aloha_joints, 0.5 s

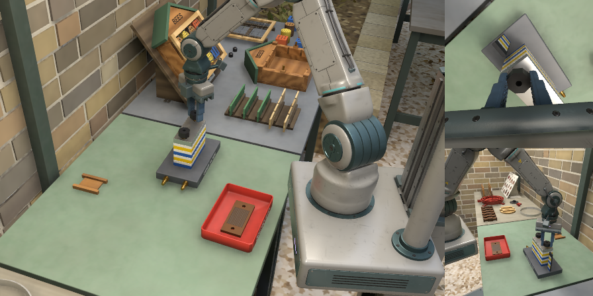R joints 60 37 26 105 -23 44 -65, 442 -329 152, 0 0 -100, -68 74 0, 31. Torso joints 570. Base. Camera 339 897 944, 1 -80 -60, -100 -5 5
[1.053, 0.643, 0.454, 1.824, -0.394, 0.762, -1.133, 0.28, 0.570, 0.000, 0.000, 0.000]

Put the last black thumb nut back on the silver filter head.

[0.828, 0.613, 0.148, 1.821, -0.121, 0.720, -0.129, 0.19, 0.571, 0.000, 0.000, 0.000]
